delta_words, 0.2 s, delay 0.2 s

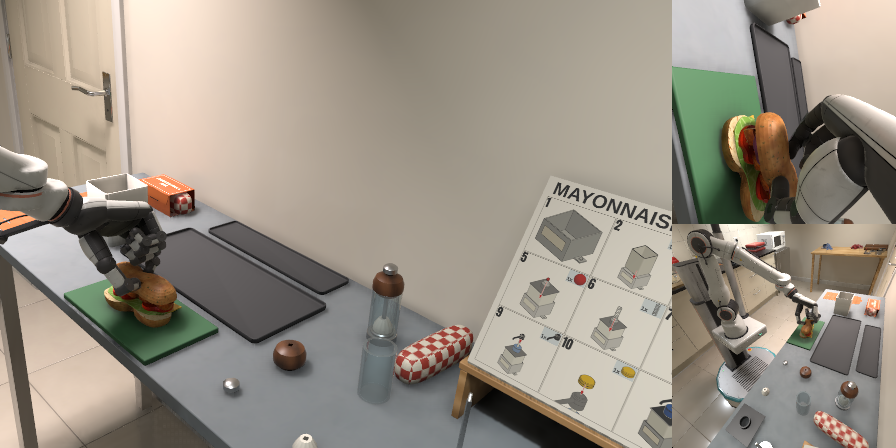R -294 563 962, 57 81 -11, 22 -2 98, 14, tips 24 41 154, 25 91 156, 9 62 97, -14 58 87, -30 57 78. Base. Camera 632, 3 40 92, 100 -8 0

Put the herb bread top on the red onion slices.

R left 3 up 3 open 12t500490515i498511515m500500506r500500503l500500502 B500500500
